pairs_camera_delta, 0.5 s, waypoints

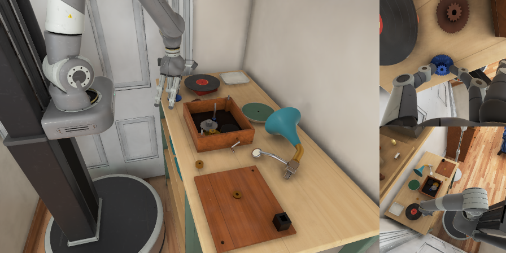R -69 -149 1025, -1 79 62, -28 59 -76, 30, tips 0 -28 176, 30 125 157, 0 26 178, -30 125 157. Base. Camera 550, 1 -78 -62

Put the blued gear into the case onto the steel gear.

position x=+0 y=+0 z=+0 rotation rx=+0.0 ry=+0.2 rz=-0.1 grip=-11 thumb thumb_x=+0 thumb_y=+5 thumb_z=+0 index index_x=+0 index_y=+0 index_z=+0 middle middle_x=+0 middle_y=-6 middle_z=+0 ring ring_x=+0 ring_y=+0 ring_z=+0 | base forward=+0 left=+0 turn_left=-0.1
